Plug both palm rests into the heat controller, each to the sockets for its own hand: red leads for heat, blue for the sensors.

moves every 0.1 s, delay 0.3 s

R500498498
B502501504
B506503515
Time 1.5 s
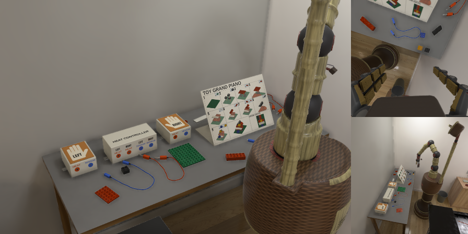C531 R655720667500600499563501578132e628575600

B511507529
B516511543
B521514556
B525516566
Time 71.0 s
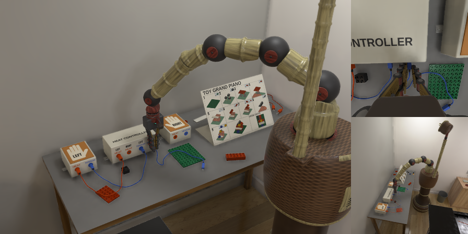C531 R470783654501600500586499552012e540639625

hold
R494494511
hold
hold
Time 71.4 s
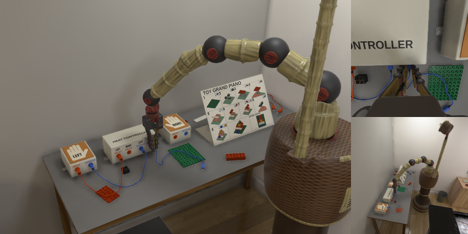C531 R469783655501600500585499552012e539641626

R495494511503501503500
hold
hold
R497496507502500501500
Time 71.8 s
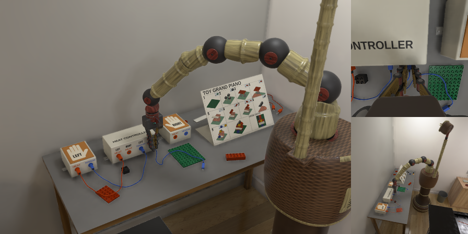C531 R469783655501600499585499552012e539642626

R499498503500500500521
R500498502
hold
hold
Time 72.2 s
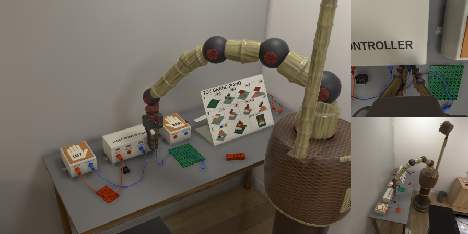C531 R469783655502600499585499552012e539641626

hold
hold
hold
hold
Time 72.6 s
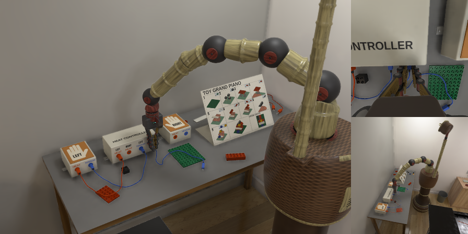C531 R469783655502600498585500552012e539641626

R502498499
hold
hold
hold
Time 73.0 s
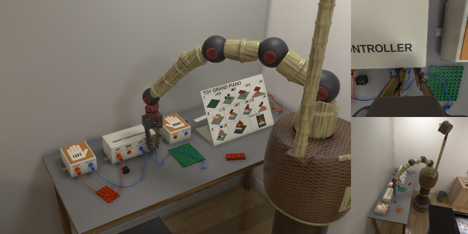C531 R469783656501600499586500552028e539641626

R502498500
R502494499
R503488497500499500500
R507482495500496500500
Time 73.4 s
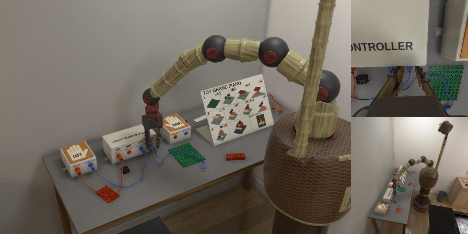C531 R469783656501600499585499552033e539641626

R511479493500491500500
R516480492500483500500
R520484491500477500500
R523489491500472500500
